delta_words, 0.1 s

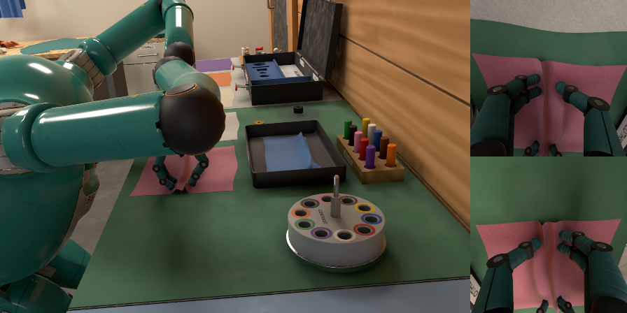R -144 417 837, -3 100 1, -100 -3 -1, 26, tips 0 -20 144, 12 24 146, -12 22 146. L -147 418 1015, -1 100 0, 100 1 1, 21, tips 0 19 144, 12 -21 145, -12 -18 145. Base. Camera 433, -3 40 92, 100 7 0

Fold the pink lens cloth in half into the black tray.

R right 2 down 3 near 1 tipaway 0 open 12t500491502i500504501m500506501 L right 2 down 2 tipaway 0 open 16t500510501i500493501m500491501 B500500500
